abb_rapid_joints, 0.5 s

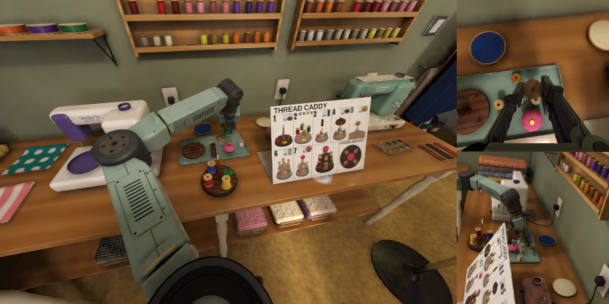R joints -30 99 84 92 103 79 -53, 855 -176 95, 44 -9 -89, -19 -98 0, 30. Torso joints 561. Base. Camera 237 -20 536, 71 -18 -68, -25 -97 0
MoveAbsJ [-30.1,98.5,84.3,92.0,102.5,78.6,-53.2], vmax, fine, tool0;
g_MoveTo 30.1;
Set_torso [561.0];
Set_base [0.0,0.0,0.0];

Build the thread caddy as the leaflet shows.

MoveAbsJ [-37.3,103.7,78.9,114.4,99.4,92.2,-85.5], vmax, fine, tool0;
g_MoveTo 0.7;
Set_torso [562.2];
Set_base [-0.1,0.1,0.0];
